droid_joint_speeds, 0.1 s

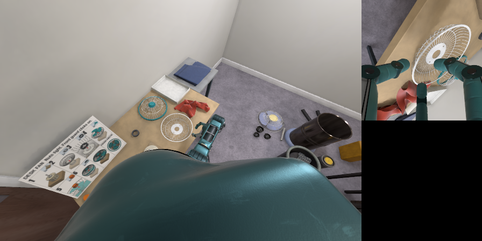R joints 57 21 66 -1 -87 -96, 373 -292 98, 49 39 -78, 61 48 63, 46, tips 0 -31 153, 27 16 153, -27 16 153. Torso joints 843. Base. Camera 89 -31 920, 44 -21 -87, -44 -90 0

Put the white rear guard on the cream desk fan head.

[-0.02, 0.02, -0.09, 0.01, 0.06, 0.02, 0.69, 0.000, 0.000, 0.000, 0.000, 0.000, 0.000, 0.000, 0.000, 0.000, 0.000, 0.000, 0.000, 0.00]
